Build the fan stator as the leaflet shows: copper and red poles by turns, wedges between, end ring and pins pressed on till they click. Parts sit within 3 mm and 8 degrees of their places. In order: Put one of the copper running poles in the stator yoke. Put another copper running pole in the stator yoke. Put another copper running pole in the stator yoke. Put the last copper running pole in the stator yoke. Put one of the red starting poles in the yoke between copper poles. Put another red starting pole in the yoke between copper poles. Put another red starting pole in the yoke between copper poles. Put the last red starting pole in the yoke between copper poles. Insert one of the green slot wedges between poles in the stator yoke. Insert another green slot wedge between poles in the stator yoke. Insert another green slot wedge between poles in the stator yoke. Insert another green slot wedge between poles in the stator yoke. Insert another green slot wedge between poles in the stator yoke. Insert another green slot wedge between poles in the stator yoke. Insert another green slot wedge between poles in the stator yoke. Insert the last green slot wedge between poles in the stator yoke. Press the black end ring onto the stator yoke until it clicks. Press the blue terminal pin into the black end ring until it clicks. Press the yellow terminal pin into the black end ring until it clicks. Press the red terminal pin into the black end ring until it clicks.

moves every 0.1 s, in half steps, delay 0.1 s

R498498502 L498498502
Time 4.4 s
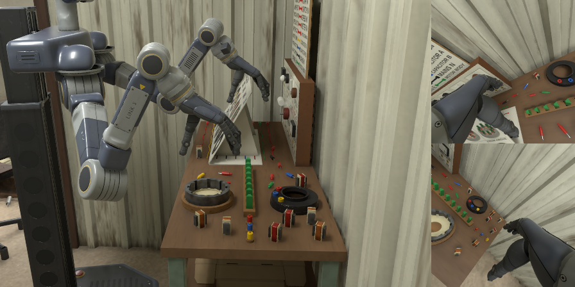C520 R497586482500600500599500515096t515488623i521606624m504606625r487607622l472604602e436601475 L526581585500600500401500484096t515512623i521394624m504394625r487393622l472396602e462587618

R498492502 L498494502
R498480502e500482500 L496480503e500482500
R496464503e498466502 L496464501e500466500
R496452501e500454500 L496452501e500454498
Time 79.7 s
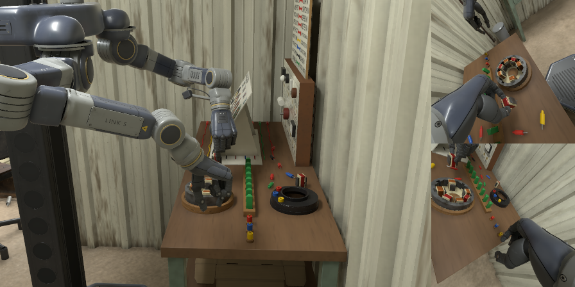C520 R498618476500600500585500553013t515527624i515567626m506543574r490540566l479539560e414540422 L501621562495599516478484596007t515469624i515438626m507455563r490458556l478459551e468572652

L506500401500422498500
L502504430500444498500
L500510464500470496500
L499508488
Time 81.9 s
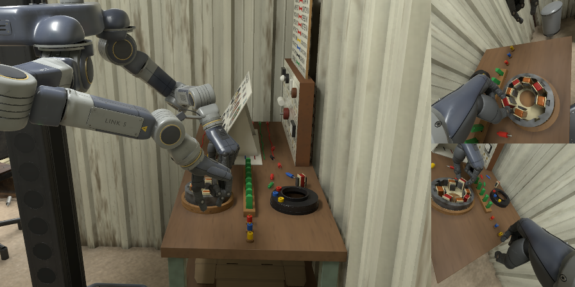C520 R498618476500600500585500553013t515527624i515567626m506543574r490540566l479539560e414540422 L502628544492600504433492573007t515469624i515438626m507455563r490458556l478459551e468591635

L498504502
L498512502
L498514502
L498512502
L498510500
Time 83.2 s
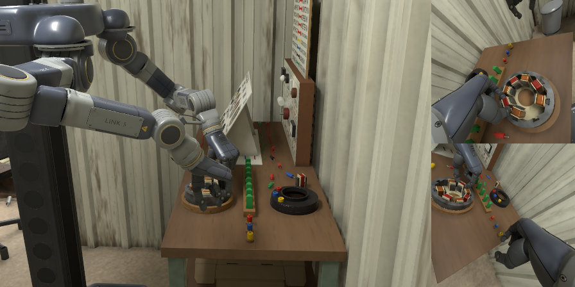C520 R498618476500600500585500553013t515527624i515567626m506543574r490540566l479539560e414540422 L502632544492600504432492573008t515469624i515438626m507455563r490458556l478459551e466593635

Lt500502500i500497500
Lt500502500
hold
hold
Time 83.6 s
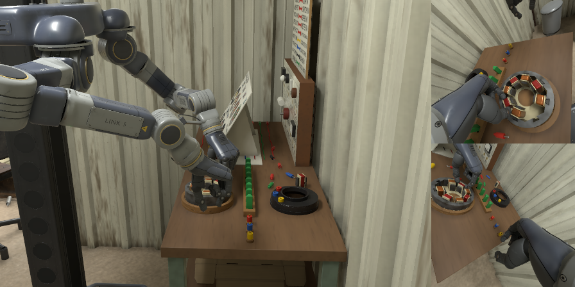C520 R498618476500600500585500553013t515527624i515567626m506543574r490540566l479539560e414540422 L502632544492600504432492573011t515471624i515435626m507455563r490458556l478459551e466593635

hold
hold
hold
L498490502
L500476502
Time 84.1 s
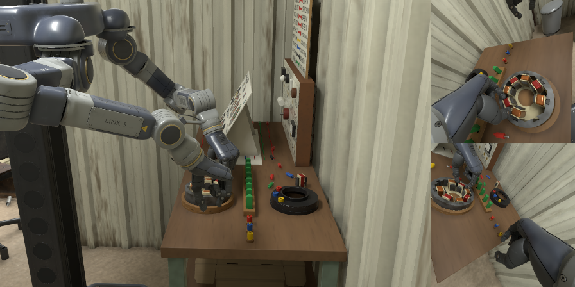C520 R498618476500600500585500553013t515527624i515567626m506543574r490540566l479539560e414540422 L502632544492600504432492573012t515472624i515434626m507455563r490458556l478459551e466593635

L516472505502502494500i500499500m500500502r500501502l500500502
L545482511507508488500m500502504r500501504e528470502
L575492520513516481500m500503505l501502505e536460502
L602496524516522473500m500501506r500501506l500501503e538456500
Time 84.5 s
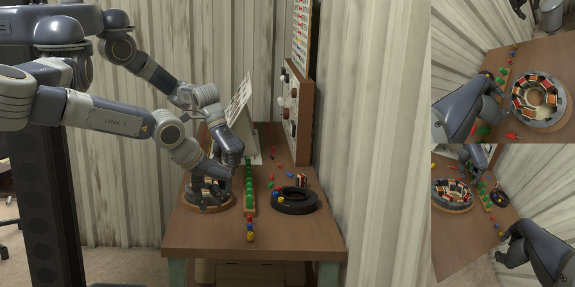C520 R497618476500600500585500553013t515527624i515567626m506543574r490540566l479539560e414540422 L509628545498600508435493576012t515472624i515433626m507456566r490459559l478459553e469589635

L616500527518524467500l501502505e534460500
L618500529516526465500m500500504r500501505e528464498
L618500531514526465500m500500502r500500502e522468499
L620500531512524465500m499500502r500500502l500500501e520472495
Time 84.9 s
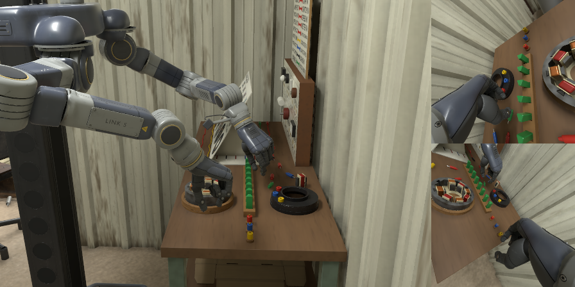C520 R498618476500600500585500553013t515527624i515567626m506543574r490540566l479539560e414540422 L536627551524595518449496586012t515472624i515433626m507457571r490460565l479461559e477580635

L614502529512524465500m499499502e518478493
L606502528510522465500e514482493
L580504523506518472500m500499502
L545508515503510484500
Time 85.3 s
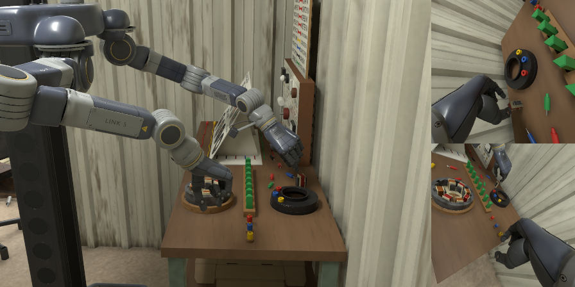C520 R498618476500600500585500553013t515527624i515567626m506543574r490540566l479539560e414540422 L561627557549585520464499593012t515472624i515433626m506457573r490460566l478461559e481575634

L516510507500504492500
L502506502
L498502502
L498500502500500500500
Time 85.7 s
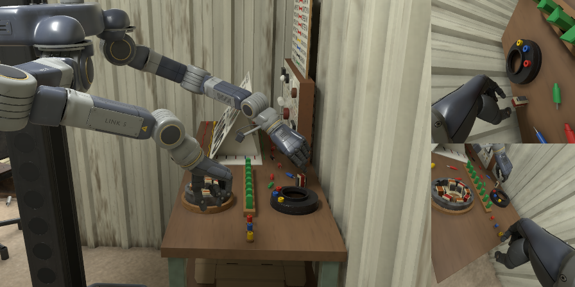C520 R497618476500600500585500553013t515527624i515567626m506543574r490540566l479539560e414540422 L565629558554582519467500594013t515472624i515433626m506456574r490460566l478461559e481575633

hold
hold
L496506502t500503500i500498500
L496514502500502500500
L496522502
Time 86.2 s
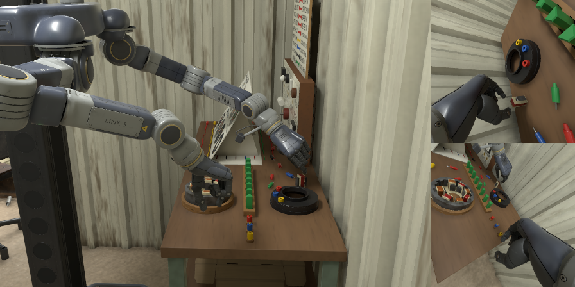C520 R498618476500600500585500553013t515527624i515567626m506543574r490540566l479539560e414540422 L565631558554582519467500595015t515474624i515432626m506456574r490460566l478461559e481575633

L498524500
L498522500
L498516500
L498508502
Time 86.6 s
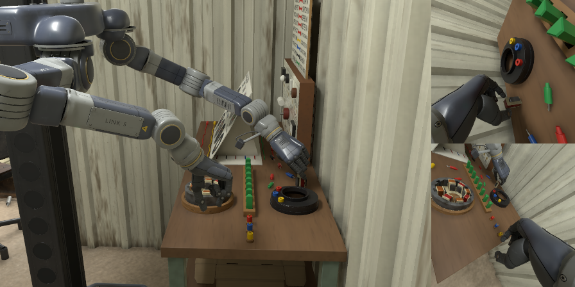C520 R498618476500600500585500553013t515527624i515567626m506543574r490540566l479539560e414540422 L565636558554582518468500595016t515475624i515431626m506456575r490460566l478461559e481578632

hold
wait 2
Lt500494500i500506500
hold
Li500507500
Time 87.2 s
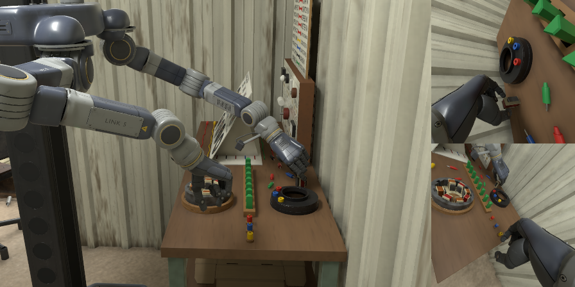C520 R498618476500600500585500553013t515527624i515567626m506543574r490540566l479539560e414540422 L565636558554582518468500595013t515473624i515434626m506456575r490460566l478461559e480578632

Lt500496500i500507500
Lt500499500i500504499
Lt501494498i501508497m500500499r500500499
Lt501488496i502512495m500500497r500500497l501500497
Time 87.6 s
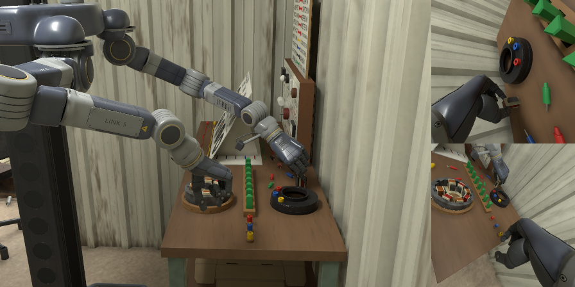C520 R498618476500600500585500553013t515527624i515567626m506543574r490540566l479539560e414540422 L565636558554582518468500595009t515471625i515438627m506456575r490460566l478461559e480578632

Lt502484495i503514495
Li502513496m500500497r500500497
Lm500500497r500500497l501499497
L498490500m500500497
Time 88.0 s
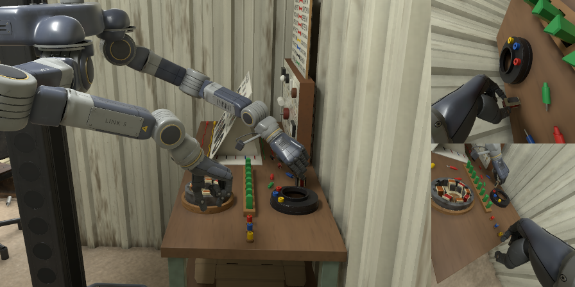C520 R498618476500600500585500553013t515527624i515567626m506543574r490540566l479539560e414540422 L565636558554582518468500595007t515470624i516439625m506456571r490460563l479461556e480578632

L496476500i502514495m500500497r500500497
L486454499500506500500m500500497r500499497l500500498
L466432498500514500500e500464534
L436428496500526500500m500500497r500499497l500499498e491462549
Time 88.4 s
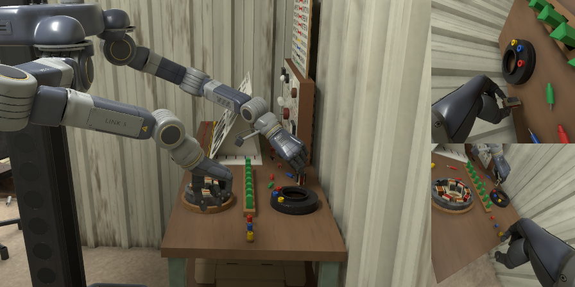C520 R498618476500600500585500553013t515527624i515567626m506543574r490540566l479539560e414540422 L564631558554582517469500595007t515470624i515439625m506456568r490460560l479460554e481576633

L407444489500538500500e479468557
L389466486500546500500m500500497r500499498l500499499e473476556
L383484487500550500500
L381496485500550502500
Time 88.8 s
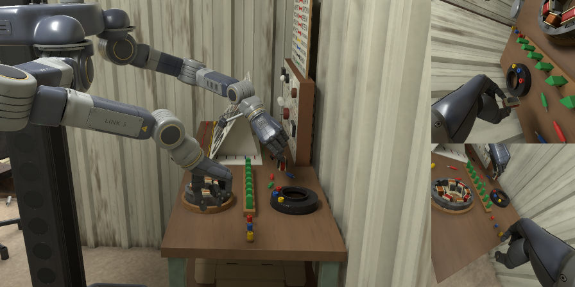C520 R497618476500600500585500553013t515527624i515567626m506543574r490540566l479539560e414540422 L543619555558582500499500600007t515470624i515439625m506456564r490459557l479459552e475569648

L383500485500550502500m500499499r499499499l500499499
L383500485500550502500e473502526
L383500483500550502500e477504519
L383500483500550500500e479510513
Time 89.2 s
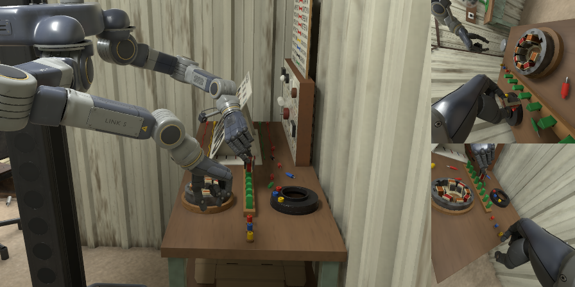C520 R498618476500600500585500553013t515527624i515567626m506543574r490540566l479539560e414540422 L521618551555582482531500595008t515470624i515439625m506455563r490458556l478458551e469569653

L383500483500550500500e483512509
L391502484500548502500e490512503
L403504486500544502500e496512498
L427512490500532502500e498512496
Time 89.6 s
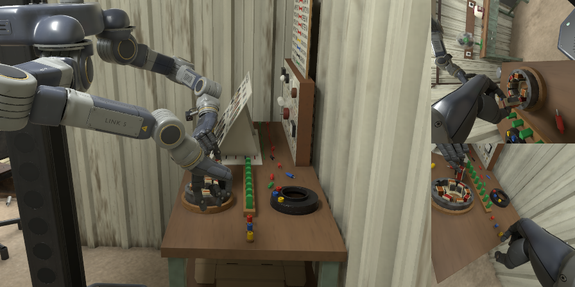C520 R497618476500600500585500553013t515527624i515567626m506543574r490540566l479539560e414540422 L496619547545582464563499577008t515470624i515439625m506455563r489458556l478458551e466571656

L460518494500518502500e498512496
L484518499e498510496
Le498506498
hold
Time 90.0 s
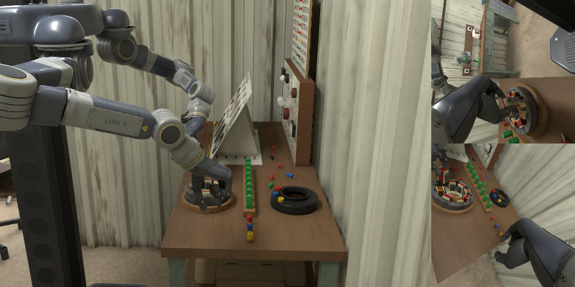C520 R498618476500600500585500553013t515527624i515567626m506543574r490540566l479539560e414540422 L486622545538582457575500566008t515470624i515439625m506455563r489458556l478458551e465573655

L498498500
hold
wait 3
L498504502498500498500
L496510500496502496500
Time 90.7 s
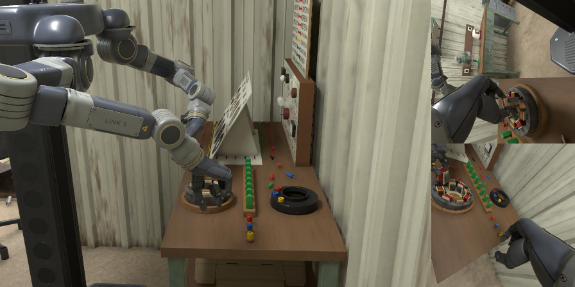C520 R498618476500600500585500553013t515527624i515567626m506543574r490540566l479539560e414540422 L486622545538582458575500566008t515470624i515439625m506455563r489458556l478458551e465573655

L496514500
L498516502
L498514502
L498510500
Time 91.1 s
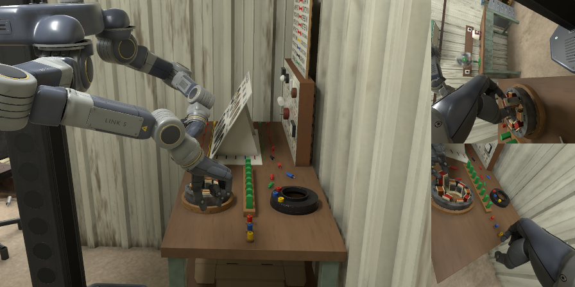C520 R497618476500600500585500553013t515527624i515567626m506543574r490540566l479539560e414540422 L486626545539581456575500566008t515470624i515439625m506455563r489458556l478458551e463576655

L498510500
L498510500
hold
hold
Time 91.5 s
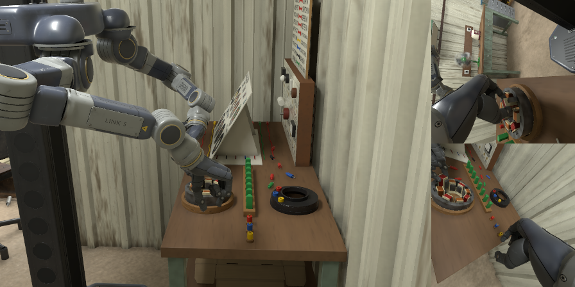C520 R498618476500600500585500553013t515527624i515567626m506543574r490540566l479539560e414540422 L486628545539581456575500566008t515470624i515439625m506455563r489458556l478458551e462577654

hold
L498506502t500485496r500499500
L498512502e500502500
L498514500e500504500
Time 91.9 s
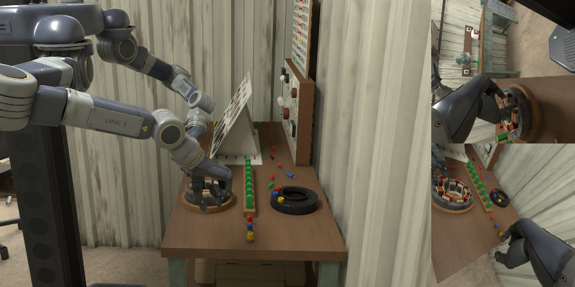C520 R498618476500600500585500553013t515527624i515567626m506543574r490540566l479539560e414540422 L485629545539581456575500566008t514470624i515439625m506455563r490457556l478458551e462578654

L498512500e500504498
L498510502
L498508502
hold
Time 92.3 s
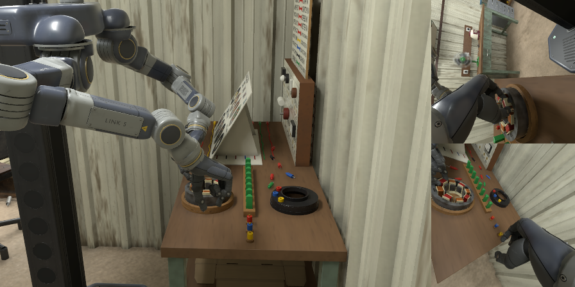C520 R498618476500600500585500553013t515527624i515567626m506543574r490540566l479539560e414540422 L485632545539581456575500566008t514470624i515439625m506455563r490457556l478458551e462578654

hold
hold
Lt501492498i501507498
Lt499500500i500501500
Lt500502500i500499500
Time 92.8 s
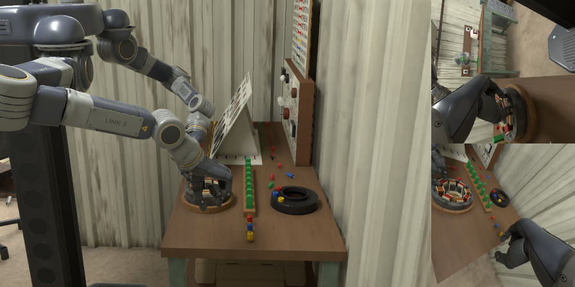C520 R498618476500600500585500553013t515527624i515567626m506543574r490540566l479539560e414540422 L485632545539581456575500566009t514470624i515438626m506455563r490457556l478458551e462579654

Lt500503500i500498500
Lt500503500i500497500
hold
Lt500502500
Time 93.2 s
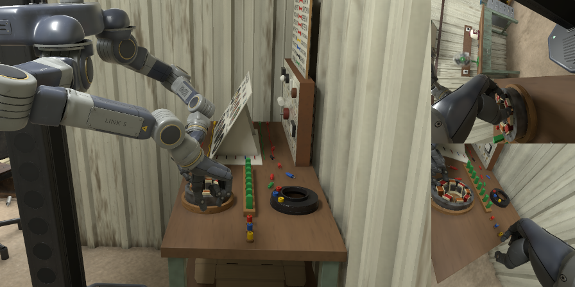C520 R497618476500600500585500553013t515527624i515567626m506543574r490540566l479539560e414540422 L485632545539581456575500566013t514473624i515435626m506455563r490457556l478458551e462578654

hold
Lt500502500
hold
L500492502t500502500
L500480502500498500500
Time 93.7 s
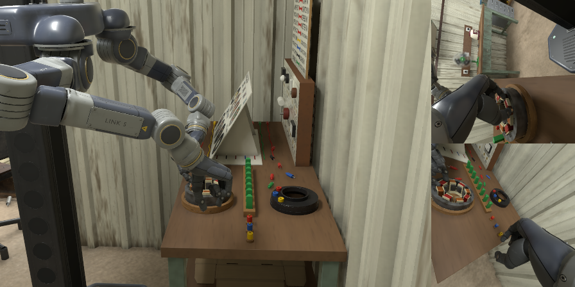C520 R498618476500600500585500553013t515527624i515567626m506543574r490540566l479539560e414540422 L486631545539581456575500566014t514474624i515435626m506455563r490457556l478458551e462578654

L510468501504492504500t500501500i500499500m500500501
L530462502511482511500t501499500m500499503r500500503l500501501
L556468501517466521500t501498500m500502506r500501504l501502505e553454481
L586482501524450531500m500504506r500502507l500502504e566448466
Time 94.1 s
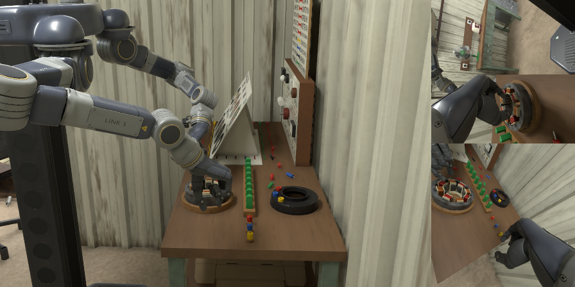C520 R497618476500600500585500553013t515527624i515567626m506543574r490540566l479539560e414540422 L490625545538585464568501573015t515475624i515434626m506454565r490457557l478459551e465574654

L604492502524440539500m500501506r500501504l501502506e565454454
L610496504523436545500m500500505e557466449
L605496506517440543500r500500502l501500504e547474449
L593496509510448539500r500500502l500500502e535484454
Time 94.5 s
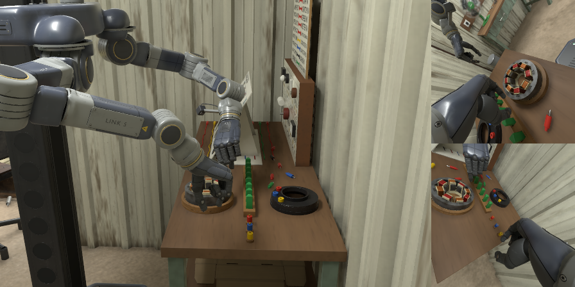C520 R498618476500600500585500553013t515527624i515567626m506543574r490540566l479539560e414540422 L513624547518598494530500595013t515473624i515434626m507457572r490458563l479461558e479565644

L569500508506460530500m500500501e524496463
L534508504503478516500r500501501e511502479
L512510501500492504500r500501501
hold
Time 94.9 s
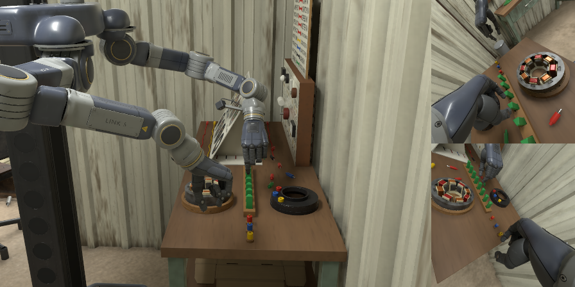C520 R498618476500600500585500553013t515527624i515567626m506543574r490540566l479539560e414540422 L524625548500600500505500600013t515473624i515434626m507457574r490459565l478461559e485563636

L498500502r500501501
hold
Lr500500501
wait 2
L500508502
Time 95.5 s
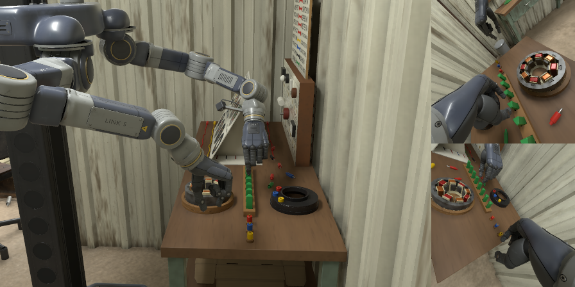C520 R498618476500600500585500553013t515527624i515567626m506543574r490540566l479539560e414540422 L525626548500600500505500600013t515473624i515434626m507457574r490460566l478461559e485563636

L500516504500498500500
L500522504
L500524502
L498522500
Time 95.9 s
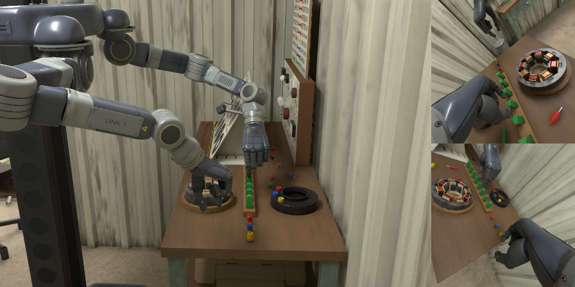C520 R498618476500600500585500553013t515527624i515567626m506543574r490540566l479539560e414540422 L525629548500600500505500600013t515473624i515434626m507457574r490460566l478461559e484565636

L496516502
L498508502
L498502502
hold
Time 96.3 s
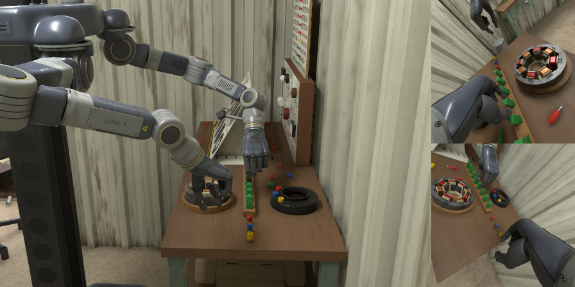C520 R498618476500600500585500553013t515527624i515567626m506543574r490540566l479539560e414540422 L525633548500600500505500600013t515473624i515434626m507457574r490460566l478461559e484567635

hold
Lt500497500i500505499
Lt500496500i500506499
Lt500496500i500506500
Lt500496500i500504500
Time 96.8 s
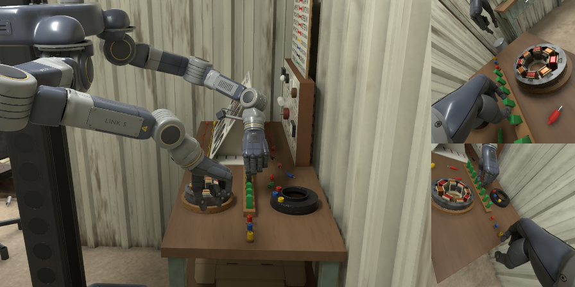C520 R498618476500600500585500553013t515527624i515567626m506543574r490540566l479539560e414540422 L525633548500600500505500600007t515470624i515439625m507457574r490460566l478461559e484567635

Lt500496500i501504500
Lt500496500i501505500
Lt500498499i500503499
Lt501494498i501507497m500500498r500500497l501499498
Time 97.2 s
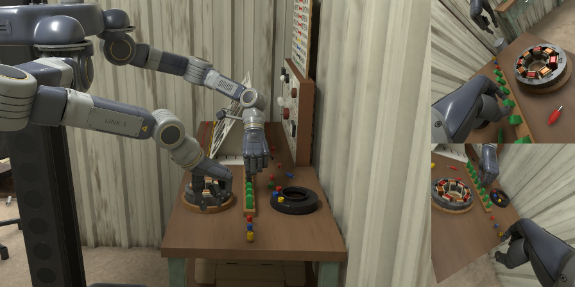C520 R498618476500600500585500553013t515527624i515567626m506543574r490540566l479539560e414540422 L525633548500600500505500600004t515468625i516441626m507457574r490460566l478461559e484567635

Lt501492498i501508497m500500497
Lt501491498m500500497r500500497l501499497
Li501508498m500500497r500500497
Lm500500497r500500497l501500498
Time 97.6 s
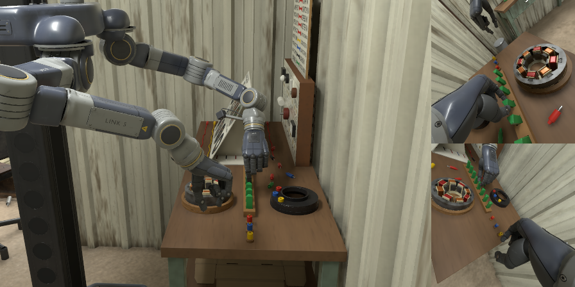C520 R498618476500600500585500553013t515527624i515567626m506543574r490540566l479539560e414540422 L525633548500600500505500600003t515467624i516441625m507457571r490460563l479460556e484567635

L498496500m500500497r500500497l500500498
L498482500
L494464500500504500500m500500497r500499497l500500498e506478504
L478438495500518500500e512464501
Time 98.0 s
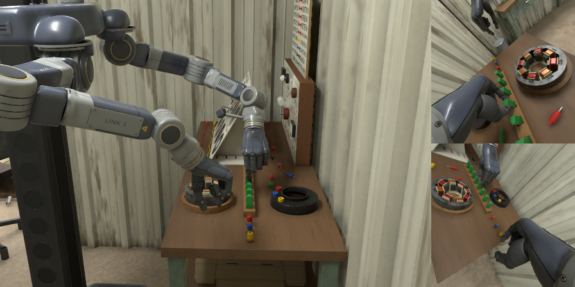C520 R498618476500600500585500553013t515527624i515567626m506543574r490540566l479539560e414540422 L525629548500600500506500600003t515467624i516442626m507456567r490460560l479460554e484565636

L453424485500536500500m500500497r500499497l500499498e514464495
L422440471500560500500e519478475
L400468462500580500500m500499498r500499498l500499498e523492455
L387488457500590500500e526500438
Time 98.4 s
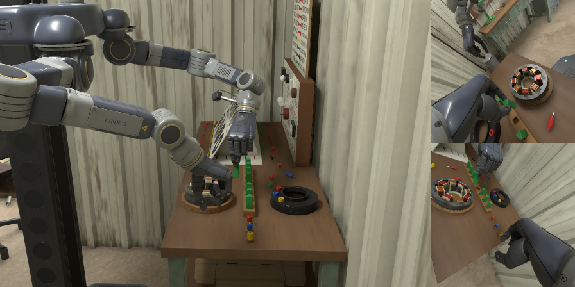C520 R497618476500600500585500553013t515527624i515567626m506543574r490540566l479539560e414540422 L512617544501600500539500592003t515467624i516442626m507456565r490459557l478459552e487560634

L387496457500590502500e527502422
L393498460500586502500m500499499r499499499l500499500e523502418
L406500465500576500500e518500423
L435506478500550500500e511502443
